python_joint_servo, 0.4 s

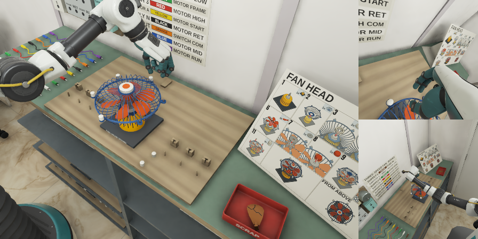R joints 52 23 54 -11 -89 53, 581 -520 205, -2 10 -100, 33 -94 -10, 25, tips 15 27 124, 24 66 125, 6 67 125, -10 40 66, -21 39 60. Torso joints 450. Base. Camera -34 -890 731, 62 29 -72, 44 -90 1
arm.servo_j([0.909, 0.403, 0.950, -0.190, -1.553, 0.927])
arm.gripper.move(0.025)
arm.move_thumb(0.015, 0.027, 0.124)
arm.move_index(0.024, 0.066, 0.125)
arm.move_middle(0.006, 0.067, 0.125)
arm.move_ring(-0.010, 0.040, 0.066)
arm.move_little(-0.021, 0.039, 0.060)
torso.move(0.450)
base.move(0.000, 0.000, 0.000)

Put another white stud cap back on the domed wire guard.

arm.servo_j([0.723, 0.593, 1.246, 0.170, -1.599, 0.680])
